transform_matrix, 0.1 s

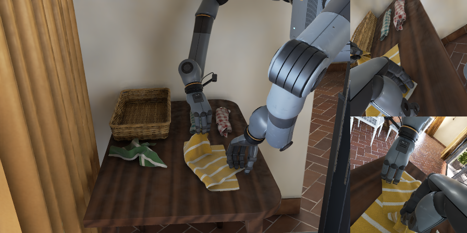R 417 -64 101, -9 0 -100, -13 99 2, 0, tips 16 35 123, 23 44 122, 6 48 125, -13 47 121. L 309 65 20, 12 14 -98, -32 94 9, 28, tips 16 -24 123, 25 -68 124, 6 -69 125, -15 -70 121. Base. Camera 538 1063 648, -1 -92 -40, -100 3 -4
right matrix: -0.988 -0.130 -0.085 0.417 -0.131 0.991 0.005 -0.064 0.084 0.016 -0.996 0.101; gripper: 0.000; thumb: 0.016 0.035 0.123; index: 0.023 0.044 0.122; middle: 0.006 0.048 0.125; ring: -0.013 0.047 0.121
left matrix: -0.939 -0.325 0.116 0.309 -0.309 0.941 0.136 0.065 -0.153 0.092 -0.984 0.020; gripper: 0.028; thumb: 0.016 -0.024 0.123; index: 0.025 -0.068 0.124; middle: 0.006 -0.069 0.125; ring: -0.015 -0.070 0.121
base: 0.000 0.000 0.000

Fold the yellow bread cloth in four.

right matrix: -0.988 -0.130 -0.086 0.417 -0.131 0.991 0.005 -0.064 0.084 0.016 -0.996 0.101; thumb: 0.019 0.052 0.116; index: 0.022 0.036 0.119; middle: 0.006 0.041 0.122; ring: -0.013 0.048 0.121
left matrix: -0.938 -0.326 0.114 0.308 -0.310 0.940 0.140 0.067 -0.152 0.096 -0.984 0.016; gripper: 0.029; thumb: 0.017 -0.024 0.123; index: 0.025 -0.071 0.125; ring: -0.015 -0.069 0.121
